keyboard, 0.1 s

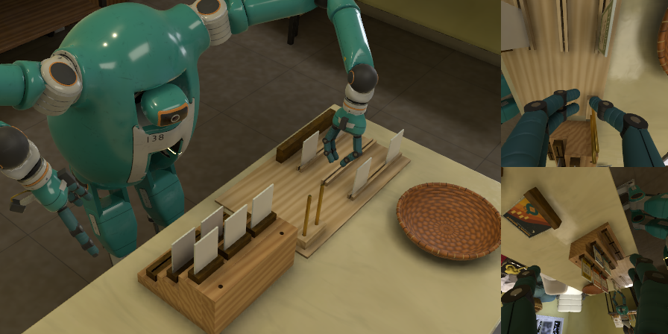R -271 931 930, 46 88 14, -31 1 95, 126, tips 0 -75 146, 12 74 147, -12 74 147. L 290 1108 1377, -14 98 -15, 77 1 -64, 13, tips 0 16 145, 12 -15 147, -12 -15 146. Base. Camera 2025, 3 64 77, 100 -5 0

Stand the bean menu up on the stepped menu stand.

L> d18 f5 w11
